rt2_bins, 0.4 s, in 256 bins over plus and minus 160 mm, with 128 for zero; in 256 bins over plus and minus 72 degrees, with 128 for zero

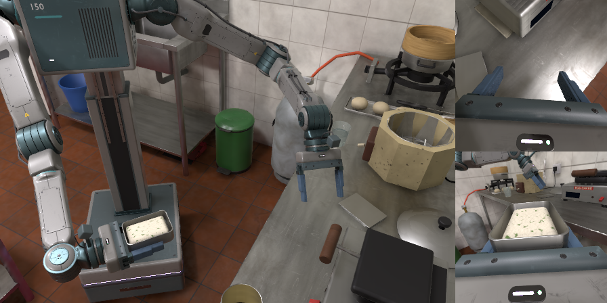R 635 176 85, -26 97 -1, 97 26 0, 75. L 581 625 94, 60 1 -80, 3 -100 1, 92. Camera 1233 258 793, -78 13 -62, 16 99 0

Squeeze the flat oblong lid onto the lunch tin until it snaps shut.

0 128 128 128 128 128 128 105 118 196 107 128 127 153 42
